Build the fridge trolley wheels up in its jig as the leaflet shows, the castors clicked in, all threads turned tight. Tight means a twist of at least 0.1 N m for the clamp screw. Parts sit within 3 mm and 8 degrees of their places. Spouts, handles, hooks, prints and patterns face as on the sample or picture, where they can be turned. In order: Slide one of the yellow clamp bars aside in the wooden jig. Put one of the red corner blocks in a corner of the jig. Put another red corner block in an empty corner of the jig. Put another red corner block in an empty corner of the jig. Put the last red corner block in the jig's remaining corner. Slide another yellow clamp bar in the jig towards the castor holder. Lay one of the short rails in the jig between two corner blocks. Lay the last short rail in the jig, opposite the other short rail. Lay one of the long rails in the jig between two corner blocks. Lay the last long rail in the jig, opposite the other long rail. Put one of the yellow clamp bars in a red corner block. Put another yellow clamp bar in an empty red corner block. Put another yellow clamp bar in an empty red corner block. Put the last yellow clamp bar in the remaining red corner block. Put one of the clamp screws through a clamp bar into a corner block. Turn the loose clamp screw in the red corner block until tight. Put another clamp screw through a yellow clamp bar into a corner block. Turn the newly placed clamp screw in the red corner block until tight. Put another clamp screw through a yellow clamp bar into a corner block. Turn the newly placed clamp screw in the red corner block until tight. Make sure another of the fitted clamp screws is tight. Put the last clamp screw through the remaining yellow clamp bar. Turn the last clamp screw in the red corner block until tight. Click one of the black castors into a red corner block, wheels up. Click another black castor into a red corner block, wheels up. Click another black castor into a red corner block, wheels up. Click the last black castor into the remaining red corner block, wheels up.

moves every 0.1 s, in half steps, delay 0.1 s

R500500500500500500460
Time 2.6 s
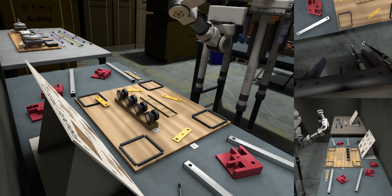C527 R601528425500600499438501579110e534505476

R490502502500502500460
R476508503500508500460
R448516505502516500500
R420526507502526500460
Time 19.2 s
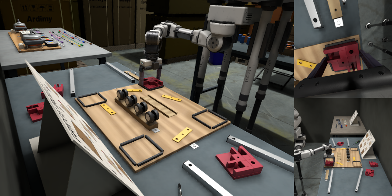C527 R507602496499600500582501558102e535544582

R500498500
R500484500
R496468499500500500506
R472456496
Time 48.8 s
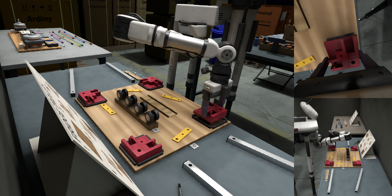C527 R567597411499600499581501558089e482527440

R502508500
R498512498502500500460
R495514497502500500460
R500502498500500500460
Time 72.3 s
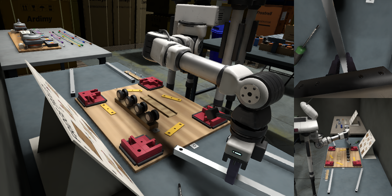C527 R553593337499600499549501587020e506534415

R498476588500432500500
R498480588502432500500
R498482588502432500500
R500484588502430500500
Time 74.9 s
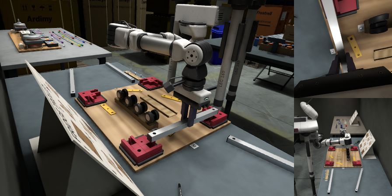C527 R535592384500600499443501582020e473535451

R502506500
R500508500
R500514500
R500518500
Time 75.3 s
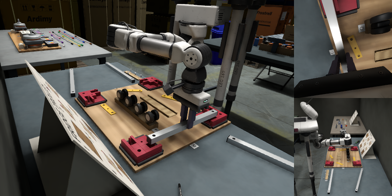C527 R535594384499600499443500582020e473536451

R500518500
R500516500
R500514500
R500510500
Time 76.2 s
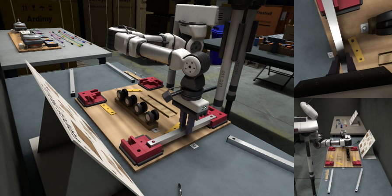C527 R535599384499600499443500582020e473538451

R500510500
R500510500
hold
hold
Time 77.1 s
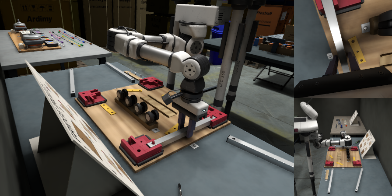C527 R535602384499600499443500582033e473539450

hold
R500492500
R500478500
R509464496500504500510
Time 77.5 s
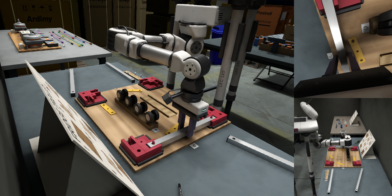C527 R535599384499600499443500582033e473538450

R526456488500514500500
R554462474500528500500
R581472460500542500500e547482424
R600484452500552500500e561488411
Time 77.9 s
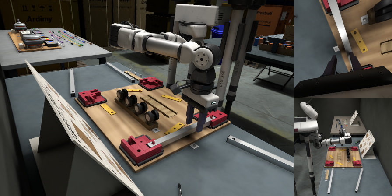C527 R546591379499600499459500591043e480533441

R608492448500556498500
R608498448498558498500
R608500450498558500500
R608502450500558500500
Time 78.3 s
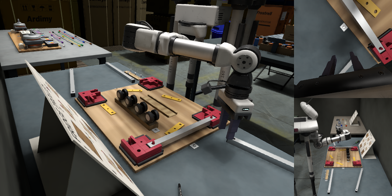C527 R569590369499600499500501600043e496531422

R608504448500558500500
R608504448498558498500
R608506448498558498500
R602508452498554500500
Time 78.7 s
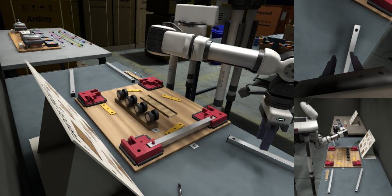C527 R593591358500600500542501591043e518530409

R595512455498550500500
R574514464498540498500
R546516476498526498500
R521512485500512500500
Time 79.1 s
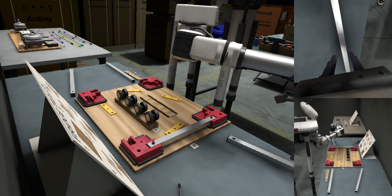C527 R609594351500600499566501575043e534532403

R509506494500504500500
hold
hold
hold
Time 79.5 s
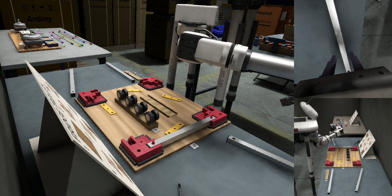C527 R610595350499600499568501574043e536533403

hold
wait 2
R491506508
R481512518
R467520529500498500500
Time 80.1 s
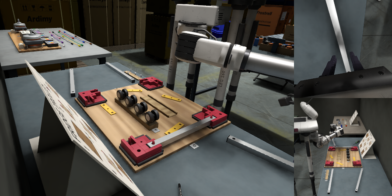C527 R608596352499600499568501574043e533533403

R463528537
R473534528
R487536515
R497532505
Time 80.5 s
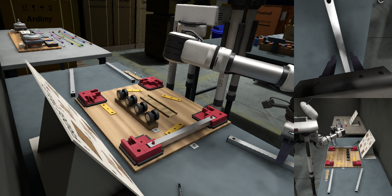C527 R603603358500600499567501574043e526535405

R500526500
R500514500
hold
hold
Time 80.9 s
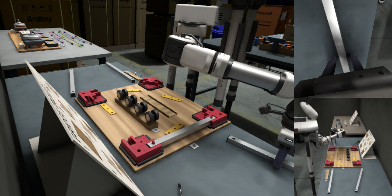C527 R602606358499600499567501574043e526537405

R500500500500498500460
R500500500500498500460
R500500500500500500460
hold
R502500500500500500466
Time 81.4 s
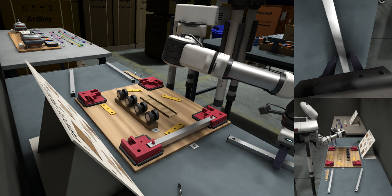C527 R602606358499600499567501575027e526537405

hold
hold
R500500500
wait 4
R498482500
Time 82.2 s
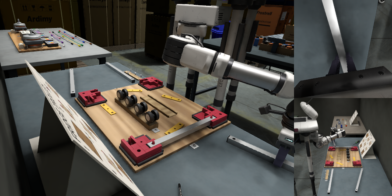C527 R602606358499600499566501575020e526537405

R493464504500502500500
R472442520500512500500
R447432540500520500500
R424436555500528500500
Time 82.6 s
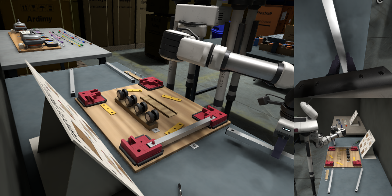C527 R597596362500600499572501569020e519530408

R410452568502534500500e406468559
R403468574502538500500
R399476575500538500500
R399482575500538502500
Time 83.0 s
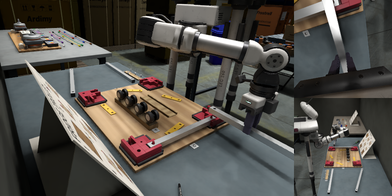C527 R577588376500600498588501548020e499523423

R400486577502538502500
R400490577502538500500
R398492577502540500500
R398492577502540500500
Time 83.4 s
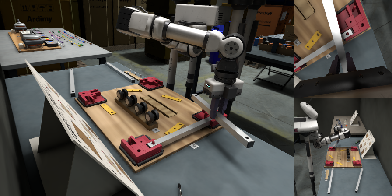C527 R555586392500600499598501522020e481519444

R400490577502538500500e441496627
R400490577500538500500e451502633
R397492575500540500500
R397492575502540500500
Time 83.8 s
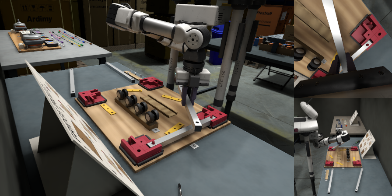C527 R533584408499600498600500494020e470519473

R400492577502538500500
R400492577500538502500
R399492575500538502500
R399490575502538500500
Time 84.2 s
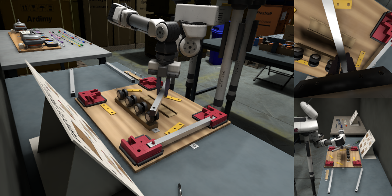C527 R511582424499600499594501466020e469520504

R399490575502538500500
R399492575500538500500e537520617
R399494575500538502500
R399498575500538502500
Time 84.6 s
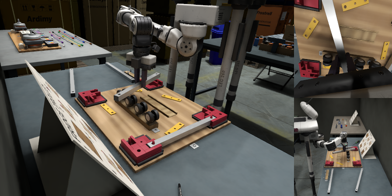C527 R490581440499600499581500441020e477524530

R401502574500538500500
R404508569500536500500
R415516563502532502500
R440522544502522502500
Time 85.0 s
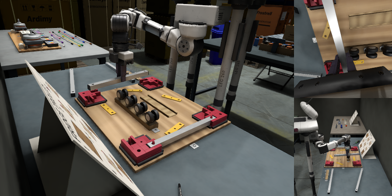C527 R470583455499600500563500422020e485526544

R466524524500512502500
R488514509
R498504502500502500500
hold
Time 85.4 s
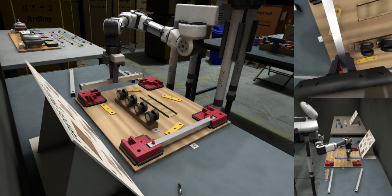C527 R465586458499600500558501418020e486528547

hold
hold
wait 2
R505502515
R513506534
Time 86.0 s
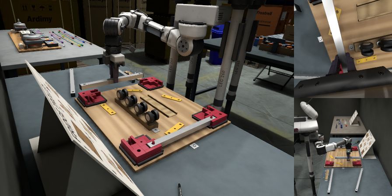C527 R466586459499600500558501418020e487528547

R523514561
R528518576
R525522562
R516520537
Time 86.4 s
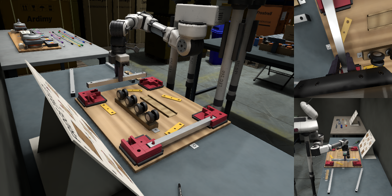C527 R471590473499600500558501418020e498531559

R506516517e513516514
R501512506
R500508502
R500506500
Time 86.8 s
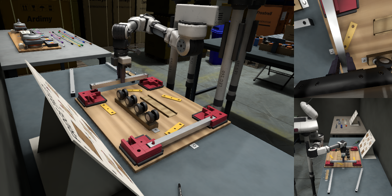C527 R471593475499600500558501418020e500534561

R500510500
R500514500
R500516500
R500518500
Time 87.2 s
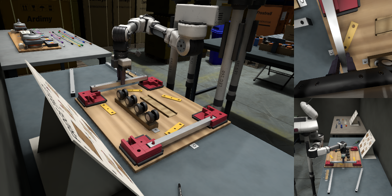C527 R471596475499600500558501418020e500535561

R500518498
R500518500
hold
hold
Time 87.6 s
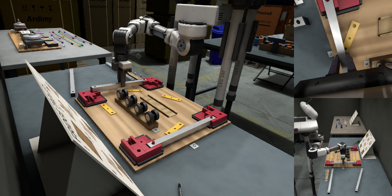C527 R471598475498600500558501418020e500536561

R498504500
R497502503
hold
R497502503
R498504500
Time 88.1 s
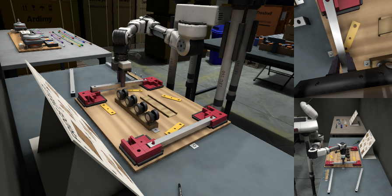C527 R471598475499600500558501419020e500536561

R498506500
hold
R500508500500500500500
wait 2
R501504496
R505502493
R504502491
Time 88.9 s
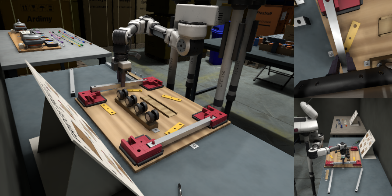C527 R472599475499600501558501419020e499536561

hold
R502502498
R500504498
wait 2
R498502500
R497502505
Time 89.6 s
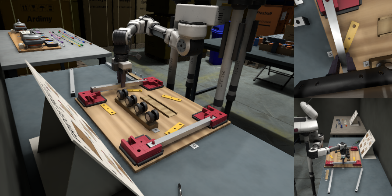C527 R472599475499600501558501419020e499536561

R495502505
hold
R498500500
R500502500
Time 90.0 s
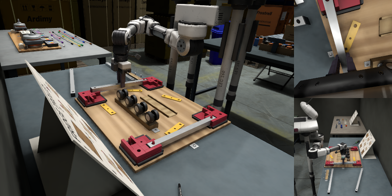C527 R471599475499600500558501419020e500536561

hold
hold
hold
R500504498
R500510498
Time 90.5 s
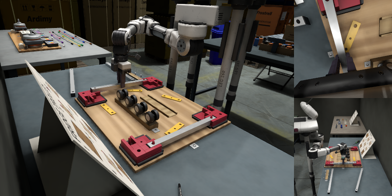C527 R471599475499600501558501419020e499537561

R500512498
R500510498
R502506500
hold
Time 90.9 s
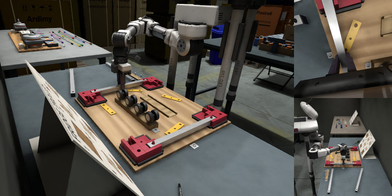C527 R471601475499600501558501419020e499537561

hold
R500504500
R500504500500500500513
hold
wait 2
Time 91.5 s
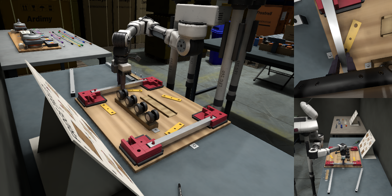C527 R471601475499600501558501419031e499538561

R500498500
R500484500
R496470501500498500510
R480458504500486500500
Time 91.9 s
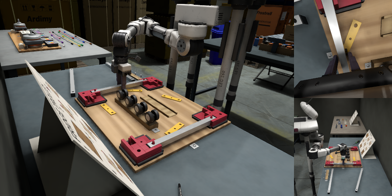C527 R471599475499600500558501419039e500536561

R457454509500472500500
R423464514500450500500
R398480520500432500500
R382492523500424500500
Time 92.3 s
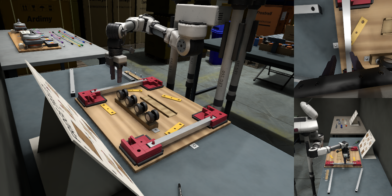C527 R459591477499600500578501438043e497535559

R378500524500420500500
R376504524500418502500
R378508524500420502500
R388512522500428502500
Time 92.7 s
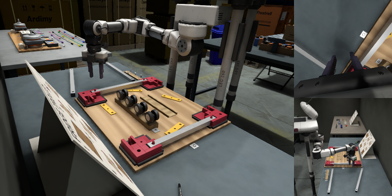C527 R434591482500600500600500491043e489539552

R406516520500438502500
R433518514500456502500
R461518508502474502500
R482512504502488502500
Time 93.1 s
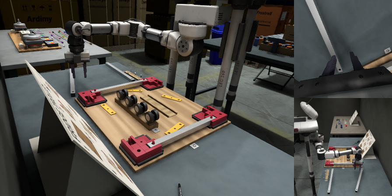C527 R416594486500600500595500530043e483541546

R494504501500496502500
hold
hold
hold
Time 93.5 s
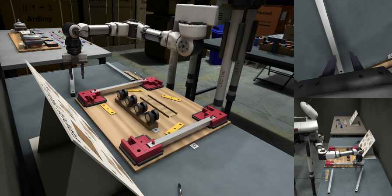C527 R415595486499600501594501533043e483542546

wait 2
R489504515
R474508532
R455516557
R442524572
